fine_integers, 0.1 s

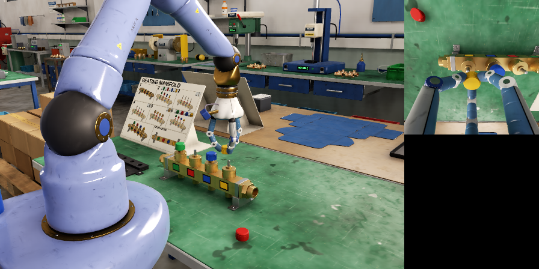R 541 83 159, -1 0 -100, 50 87 0, 24, tips 0 -19 146, 18 10 146, -17 11 146. Base. Camera -208 -548 506, 68 67 -30, 69 -72 -3
54104,8271,15946,-8097,-30291,35,2387,0,-1923,14556,1770,1023,14599,-1706,1072,14589,0,0,0

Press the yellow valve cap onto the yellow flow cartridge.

54407,7555,15219,-8238,-30259,42,912,0,913,12819,-1877,-1077,11658,1860,-971,11693,-22,0,0
